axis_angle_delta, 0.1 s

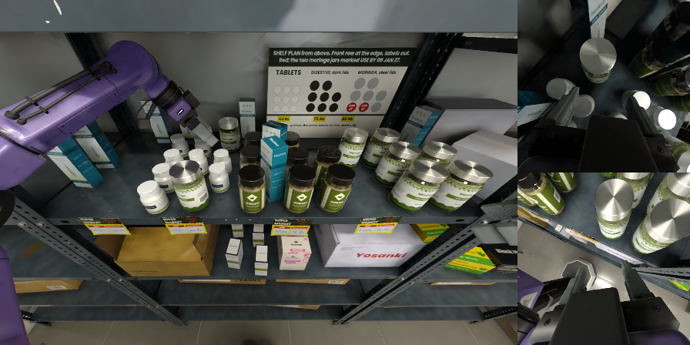R 304 -393 1301, 43 31 -85, 58 -82 0, 64. L 602 153 1314, 25 -48 -84, -89 -45 -1, 88. Base. Head 0 40. Camera 134 1 1553, 77 0 -64, 0 -100 0

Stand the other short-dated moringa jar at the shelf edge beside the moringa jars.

right position: 0.1 -0.1 -0.1; rotation: 0.85 0.53 0.01 0.1
left position: 3.1 -2.9 -1.1; rotation: 0.31 0.16 -0.94 3.2
base: 0.0 0.0 0.0
